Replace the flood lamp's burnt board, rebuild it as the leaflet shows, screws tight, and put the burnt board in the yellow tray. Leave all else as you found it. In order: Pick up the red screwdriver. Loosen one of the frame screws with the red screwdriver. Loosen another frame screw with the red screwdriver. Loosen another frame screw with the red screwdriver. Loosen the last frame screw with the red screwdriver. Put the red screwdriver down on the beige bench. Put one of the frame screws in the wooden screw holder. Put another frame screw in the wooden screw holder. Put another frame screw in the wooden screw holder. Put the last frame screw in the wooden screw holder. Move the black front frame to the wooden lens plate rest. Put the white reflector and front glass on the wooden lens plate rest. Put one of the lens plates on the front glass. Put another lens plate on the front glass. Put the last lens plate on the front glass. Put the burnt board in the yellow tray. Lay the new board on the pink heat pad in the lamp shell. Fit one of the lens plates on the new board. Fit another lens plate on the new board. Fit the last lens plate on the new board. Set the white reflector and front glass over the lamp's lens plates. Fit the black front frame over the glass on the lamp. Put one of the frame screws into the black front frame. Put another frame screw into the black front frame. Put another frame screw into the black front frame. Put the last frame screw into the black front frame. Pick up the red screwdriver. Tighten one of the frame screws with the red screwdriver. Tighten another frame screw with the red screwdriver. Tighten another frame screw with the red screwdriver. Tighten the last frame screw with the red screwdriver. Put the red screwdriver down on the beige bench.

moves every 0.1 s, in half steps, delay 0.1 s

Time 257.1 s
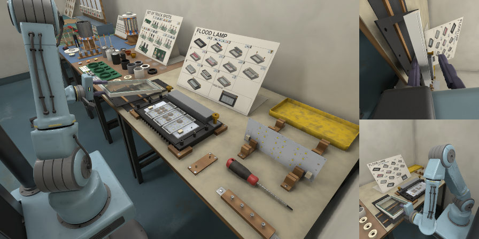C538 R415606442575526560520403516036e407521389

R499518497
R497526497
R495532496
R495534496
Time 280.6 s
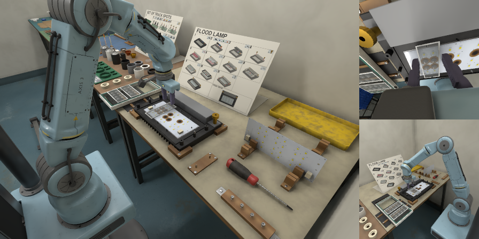C538 R481609427500600500563500422043e447515367

hold
R499508502
R500516500
R500524500
R499526497
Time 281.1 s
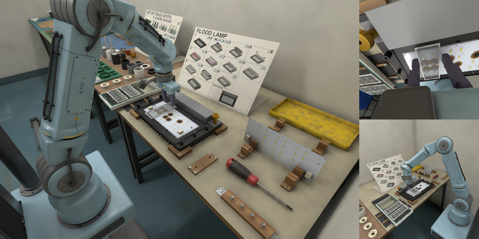C538 R481611427500600499563500422043e448516368

R501520496
R504510495503502499500
hold
hold
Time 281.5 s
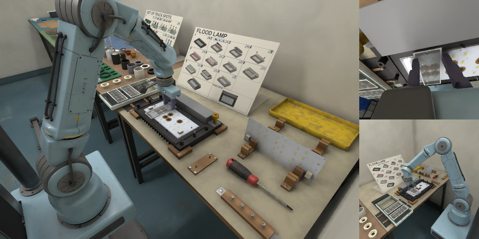C538 R481615427500600500562500422043e449517369

hold
R501502498498500499490
R501502498498500499490
R501502498500500500490
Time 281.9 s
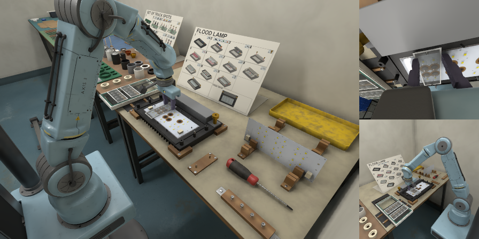C538 R481615427500600500562500422039e449517369

R501502498500500500464
hold
hold
hold
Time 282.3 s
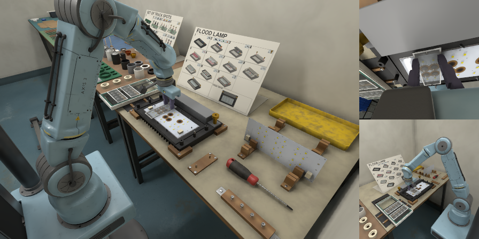C538 R481615427500600500562500422035e449517369

R501498498
R501494498
R501490498
R501486498
R500490500
hold
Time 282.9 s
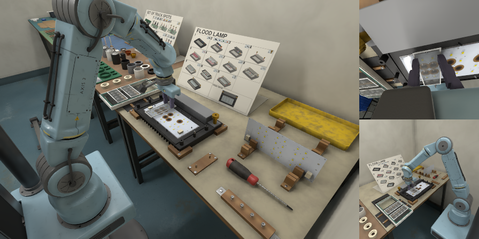C538 R481613426500600500562500422035e449516368

R500498500
hold
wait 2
R496490505500496500500
R491478512500490500500
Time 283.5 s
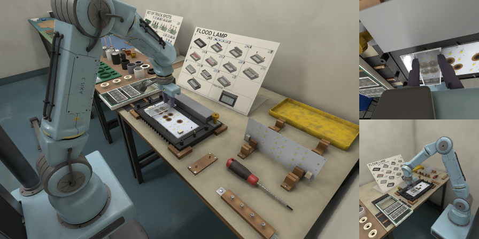C538 R481613426500600500562500422035e448516368

R474472529500474500500
R459474549499456502500
R445480563500442500500
R440486570500436500500
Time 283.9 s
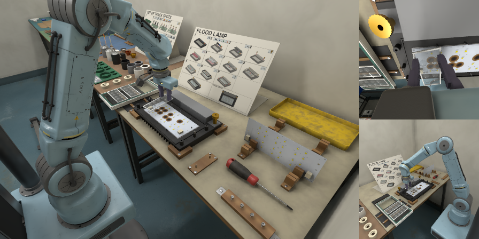C538 R476607433500600500577500436035e447516369

R434490574500432500500
R436496575500434500500
R434500574500434500500
R434504574500432500500
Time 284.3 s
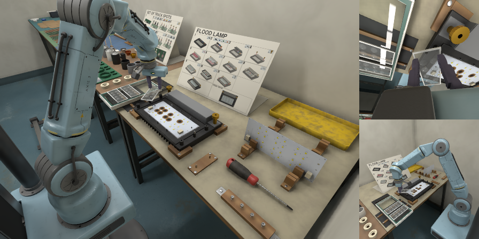C538 R462605448500600500598500481035e447519377

R437508573500432500500
R437512573502434501500
R438518571501436503500
R445522563500444500500
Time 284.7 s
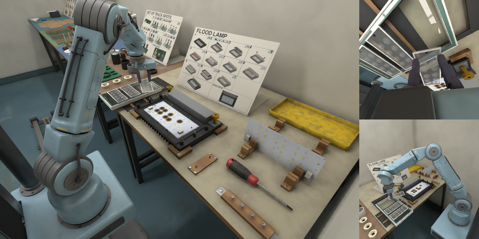C538 R448607465500600500595500533035e447526389

R462530546500460500500e505536544
R476534525500476500500
R491530512500488500500
R495520502
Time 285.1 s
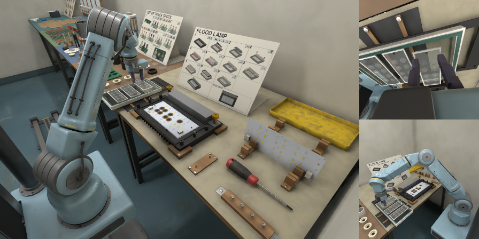C538 R439613475500600500579500561035e448534399

R500510500
R502504501502500501510
R502504501500500500508
hold
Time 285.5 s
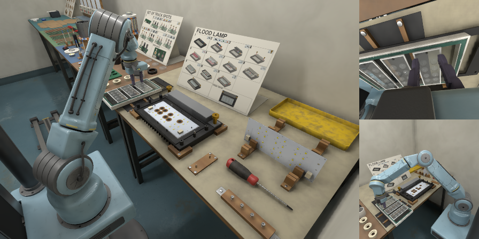C538 R438615475500600500578500563038e448535400

hold
hold
hold
R501492498
R500482494502504501500
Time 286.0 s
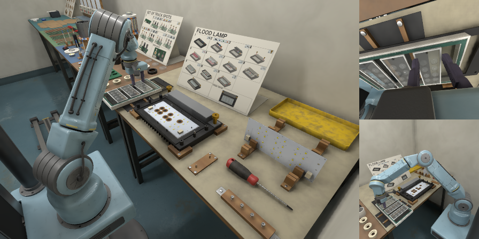C538 R438615475500600500578500563043e448535400

R506474483506514500500
R513472471511526498490
R522476453518540496478
R529478438524552498500
